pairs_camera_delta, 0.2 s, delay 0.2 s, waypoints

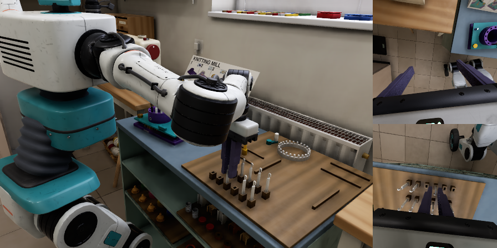R 121 133 789, -2 91 41, -59 -34 73, 16. L -392 -312 1236, -1 91 41, 79 26 -55, 128. Base. Camera 1236, 1 -91 -41

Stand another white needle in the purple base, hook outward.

R: position x=+0 y=+2 z=+1 rotation rx=+0.1 ry=+0.3 rz=-0.3 grip=-16 | L: position x=+0 y=+0 z=+0 | base forward=+0 left=+0 turn_left=+0.0
